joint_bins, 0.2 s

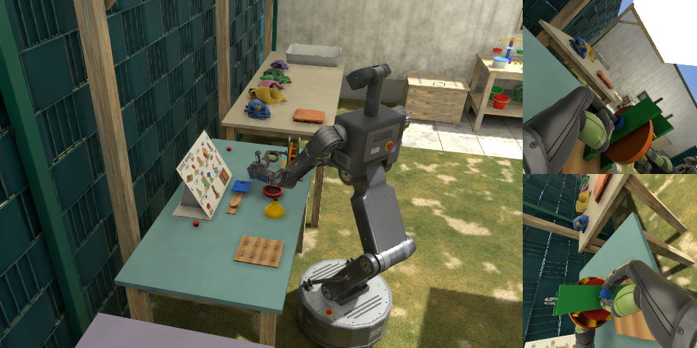R joints 31 30 -85 111 139 67 25, 448 -3 113, 69 72 2, 63 -59 -50, 15, tips 14 30 125, 24 60 125, 7 60 125, -10 42 58, -22 41 53. L joints 30 16 -18 47 -57 71 160, 526 86 111, -30 -95 4, -95 30 -6, 0, tips 21 -44 80, 17 -48 125, 6 -44 75, -10 -40 67, -22 -38 60. Torso joints 464. Base. Camera -1195 1392 1282, 71 -48 -52, -55 -84 2

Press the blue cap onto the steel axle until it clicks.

129 127 128 127 129 127 128 0 128 128 128 128 128 128 128 128 128 128 128 128 128 128 128 127 128 129 129 128 127 128 0 128 128 128 128 128 128 128 128 128 128 128 128 128 128 128 128 128 128 128
